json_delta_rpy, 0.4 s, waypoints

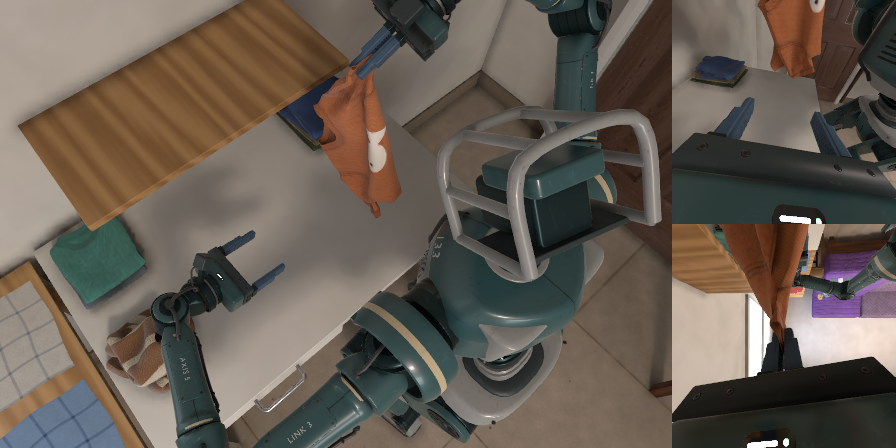R 361 24 1342, 10 88 -47, -98 0 -21, 4. L 364 259 1002, 3 -96 -28, -100 -1 -8, 80. Base. Camera 4 403 1891, 32 -30 -90, -67 -74 1

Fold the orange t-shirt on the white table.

{"right": {"position": {"x": 0.0, "y": -0.2, "z": 0.1}, "grip": 0.05}, "left": {"position": {"x": -0.1, "y": 8.3, "z": -1.6}, "rotation": {"roll": 0.1, "pitch": 0.0, "yaw": 0.0}}, "base": {"forward": 0.0, "left": 0.1, "turn_left": 0.0}}
